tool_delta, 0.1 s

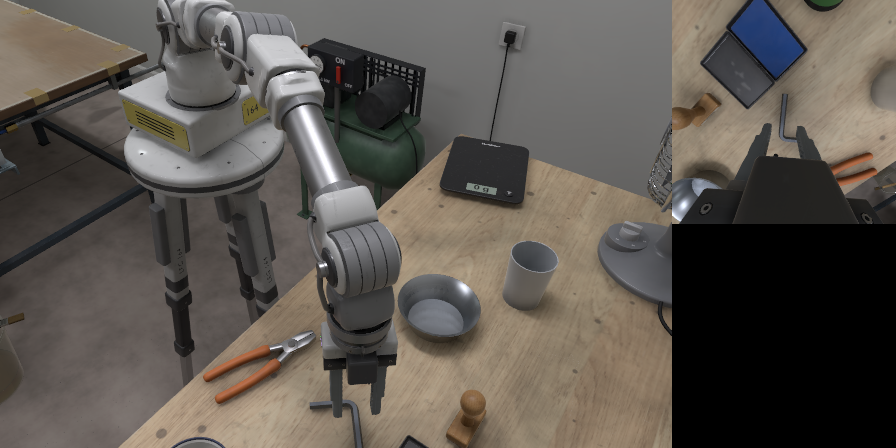R 28 605 357, 1 100 -5, -100 0 -9, 36. Camera 670, 0 65 76, 100 0 0

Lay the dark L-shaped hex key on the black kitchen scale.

R498499533
